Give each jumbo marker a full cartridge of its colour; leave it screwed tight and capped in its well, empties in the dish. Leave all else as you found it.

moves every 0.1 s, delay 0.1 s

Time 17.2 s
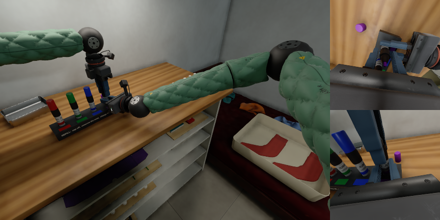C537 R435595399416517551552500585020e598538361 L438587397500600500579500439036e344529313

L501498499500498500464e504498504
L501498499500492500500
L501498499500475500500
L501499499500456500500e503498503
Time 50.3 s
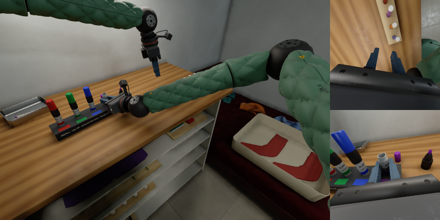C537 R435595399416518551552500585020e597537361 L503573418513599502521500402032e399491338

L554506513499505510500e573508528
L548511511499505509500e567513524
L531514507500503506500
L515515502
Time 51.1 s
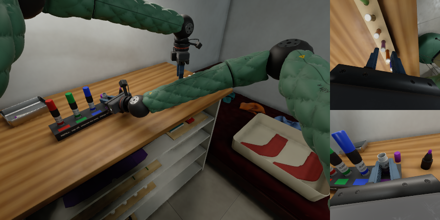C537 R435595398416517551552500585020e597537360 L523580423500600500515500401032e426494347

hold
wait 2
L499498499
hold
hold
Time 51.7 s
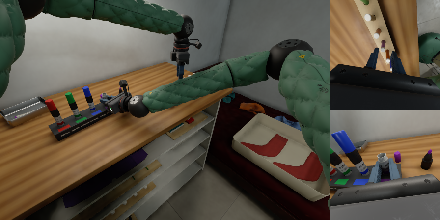C537 R435595399416517551552500585020e597537360 L523580423500600500515500401032e425494347

hold
L498505501
L497511503
L498516503
L500515501
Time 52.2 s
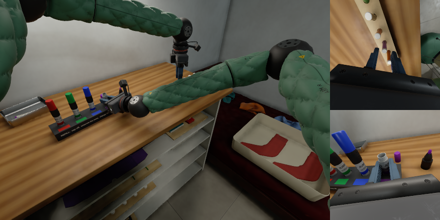C537 R435595399416517551552500585020e597537360 L522584424500600500515500401032e425497348

L500509499
L500502498
hold
hold
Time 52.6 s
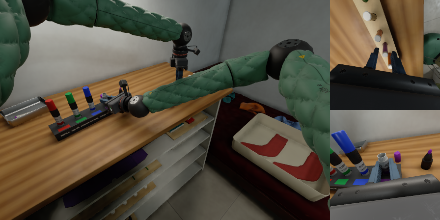C537 R435595398416517551552500585020e597537360 L522587424500600500515500401032e425498349

hold
hold
hold
R499499500
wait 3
L500492499e506503502
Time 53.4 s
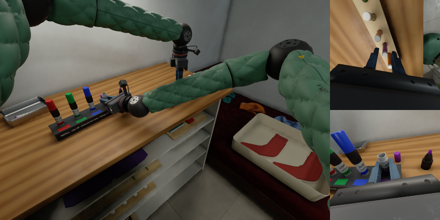C537 R434595399416517551552500585020e597537360 L522587424500600500515500401032e425498349

L500485499
L500480499
L499482499
L500488500
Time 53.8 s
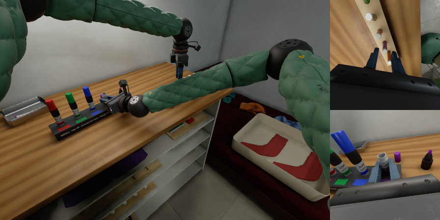C537 R434595399416517551552500585020e596537361 L522582424500600500515500401032e425496348

L500495499
L500499499
hold
L500500499
L500505499
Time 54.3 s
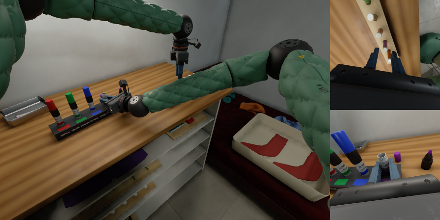C537 R434595399416517551552500585020e597537360 L522580424500600500515500401032e425495347

L500512499
L500515499e506513508
L500514499
L500508499
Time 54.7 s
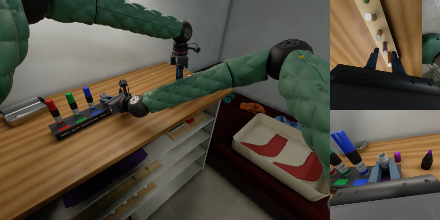C537 R434595399416517551552500585020e597537360 L522587424500600500515500401032e426497348

hold
L500498499
hold
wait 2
L500492499
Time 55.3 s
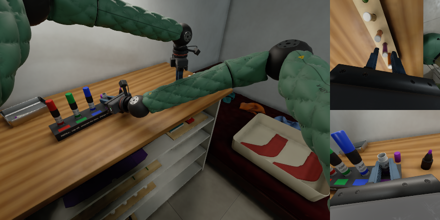C537 R434595399416517551552500585020e597537361 L522587424500600500515500401032e426498349

L500485499
L500481499
L500482499
L500489499
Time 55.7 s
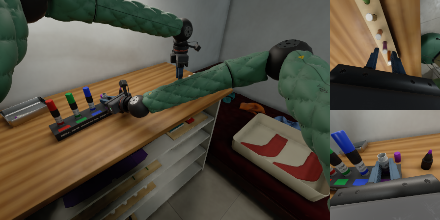C537 R434595399416517551552500585020e597537361 L523581424500600500515500401032e425496348

hold
hold
L499498499
hold
L500498499
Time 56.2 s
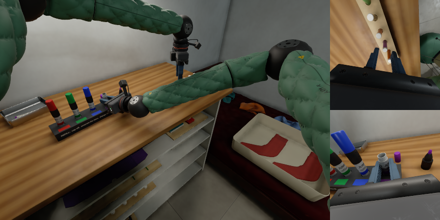C537 R434595399416517551552500585020e597537361 L523580424500600500515500401032e425495347

hold
L501498499
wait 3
L500506498e506509505
L499513498e505511506
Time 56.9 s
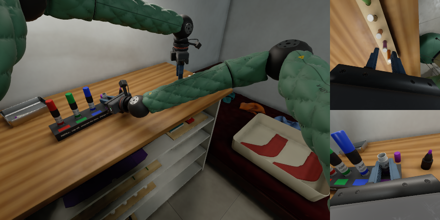C537 R434595399416517551552500585020e597537361 L523581424500600500515500401032e426495348

L499516499
L500514499
L500508499
hold
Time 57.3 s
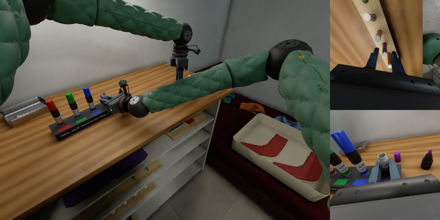C537 R434595399416518551552500585020e597537360 L523587424500600500515500401032e426498349

hold
hold
L500499499500500500475
hold
hold
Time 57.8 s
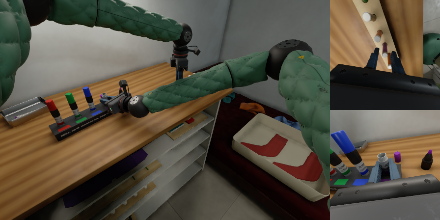C537 R434595399416517551552500585020e597537361 L523588424500600500515500401020e426498349

hold
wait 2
L500495499
L500488499
L498477499501501500500
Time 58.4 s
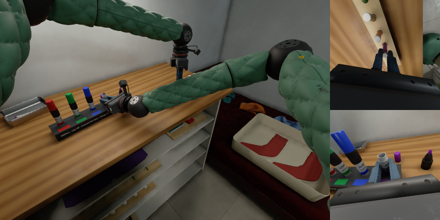C537 R434595399416517551552500585020e597537360 L523586424500600500515500401012e426497348

L495465499501503500500e499494496
L484460500500510500500e490494495
L467464501500521500500e476500495
L451474503500532500500e462508496
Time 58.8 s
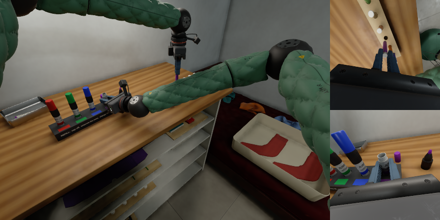C537 R434595399416517551552500585020e596537361 L516572425500600501499501400012e418492345

L443482503499538500500e456515496
L440487501499540500500e454518495
L440489499500542500500e453518492
L440489494500544500500e453518489
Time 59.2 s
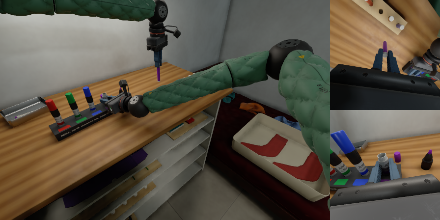C537 R435595399416518551552500585020e597537360 L491566425501600500443501418012e397496340

L441489488500544501500e453517486
L441489481500545501500e451517482
L445489474500545500500e452516479
L448490469499544500500e454516476
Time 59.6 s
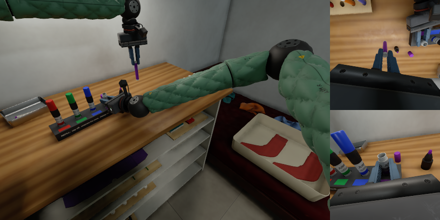C537 R435596399416518551552500585020e597537361 L466562418501600501405501469012e374501329

L451490465499542501500e456516474
L455492464500540501500e459516473
L459495464500538501500e461518473
L464502467499534500500e467519477
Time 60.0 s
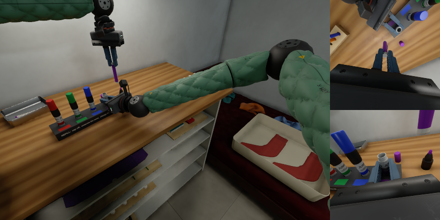C537 R435595399416518551552500585020e598537361 L446559404500600500404500528012e355507316

L473511475499526500500
L484515485500516501500
L494513493500507501500
L500508497
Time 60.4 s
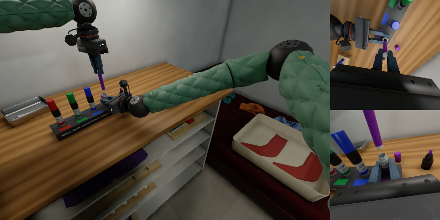C537 R435596399416518551552500585020e598537361 L438564397500600500414500552012e347512310

L501503499
L501499499500500500500
L501498499
hold
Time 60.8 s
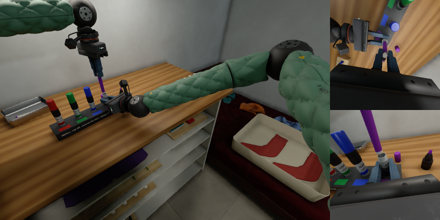C537 R435596399416518551552500585020e598537361 L438566397500600500415500552012e346513310

hold
hold
L502498499
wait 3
L502499500
L502500501
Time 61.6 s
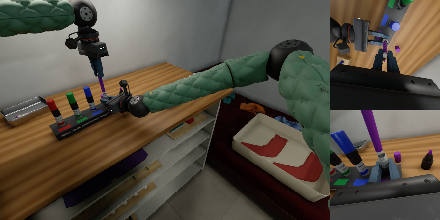C537 R435595399416518551552500585020e598537361 L438566397500600500415500552012e346513310

hold
L501498500
hold
L501498499
L501499499
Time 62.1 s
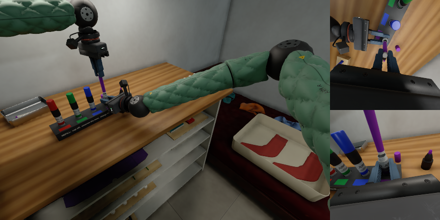C537 R435595399416518551552500585020e598537361 L438566397500600500415500552012e347513310

L500502499
L500507499
L500517499
L501525499e501511506
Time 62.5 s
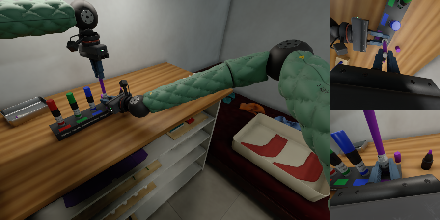C537 R435596399416518551552500585020e598537361 L438570397500600500415500552012e346515311

L501533499e501513507
L500538499e500515507
L500538499
L500532498
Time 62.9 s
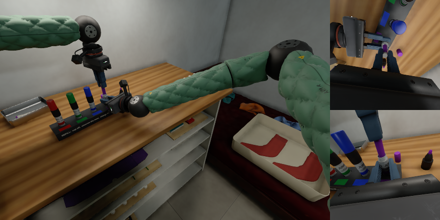C537 R435595399416518551552500585020e597537361 L438580398500600500415500552012e346518312

L501526498
L500520499
L500513499
L500510499500500500500
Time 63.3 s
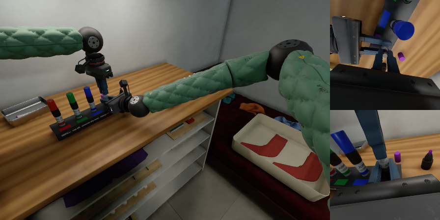C537 R435596400416518551552500585020e597537361 L438587398500600500415500552012e345521313

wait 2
L500506499
L500502499
L500499499
L500496499
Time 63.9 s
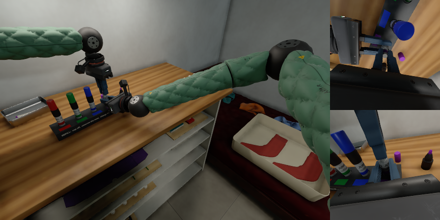C537 R435595400416518551552500585020e597537361 L438587398501600500415500552012e345522312

hold
hold
L501496499500500501528
hold
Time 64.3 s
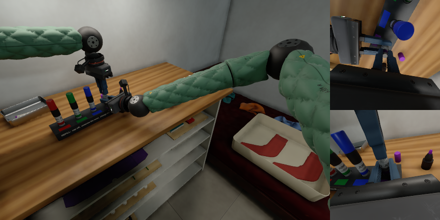C537 R435595399416518551552500585020e598537361 L438587397500600500415500552012e345521312

hold
hold
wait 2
L500494499
L500486499e503495502
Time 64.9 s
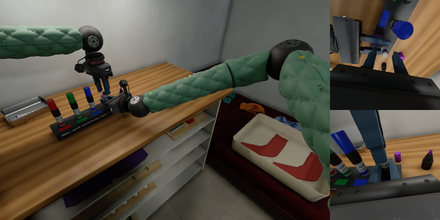C537 R435595399416518551552500585020e598537361 L438586397500600500415500552040e345521312

L502477503500491500500e507490504
L506472510500475500500e513487509
L509476516500462500500e518487514
L509485520500455500500e520487516
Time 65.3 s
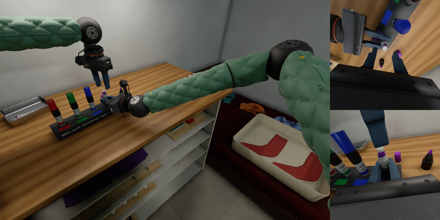C537 R435595399416518551552500585020e598537361 L439577400500600500405500531040e349515313

L510493522500451500500
L510498522500450500500
L509501521500451500500e522494519
L509503521501450501500e523492518
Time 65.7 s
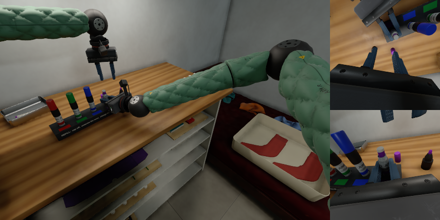C537 R435595399416518551552500585020e598537361 L442575409500600499405500470040e354511318

L510505521501450501500e523495519
L510510521500450500500e523499520
L509518521500452500500e523502520
L508527519501458500500e521507520
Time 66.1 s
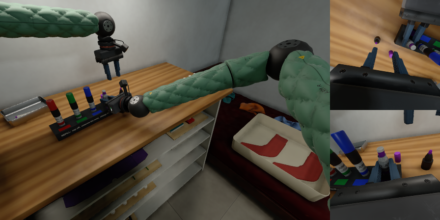C537 R435595399416518551552500585020e597537361 L446579419500600499457499410040e365507325

L507529513501468500500
L503523506501483500500
L501513501
L501505499
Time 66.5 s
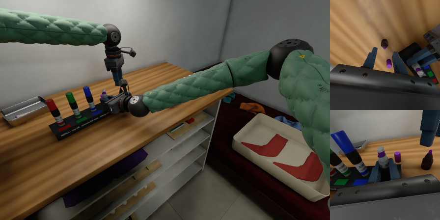C537 R435595399416518551552500585020e597537360 L448589424500600500493500400040e368509328

L502499499500500500500
hold
L501498499
L500502499
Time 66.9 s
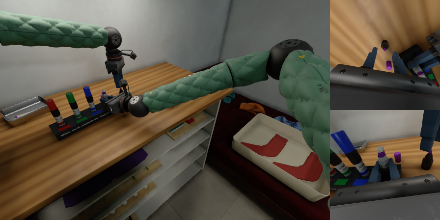C537 R435595399416518551552500585020e597537361 L448591424500600500494500400040e368510329

L501510499
L501519499
L502528499e506515511
L501530499e507514511
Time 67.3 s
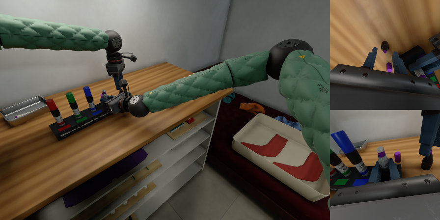C537 R435595399416518551552500585020e597537361 L448597424500600500494500400040e368513331

L502523499e506514510
L501515499
hold
hold
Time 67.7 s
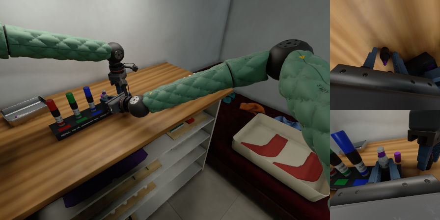C537 R435595399416518551552500585020e597537361 L449607424500600500494500400040e368516332

hold
hold
L501498499500500500460
hold
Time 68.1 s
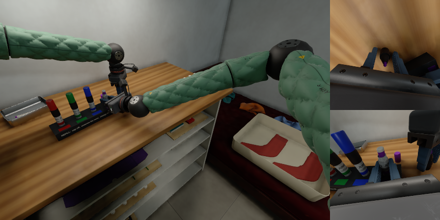C537 R435595399416518551552500585020e597537361 L449607424500600500494500400040e368516332

hold
hold
L500497499
L500489498
L500478496500499501500
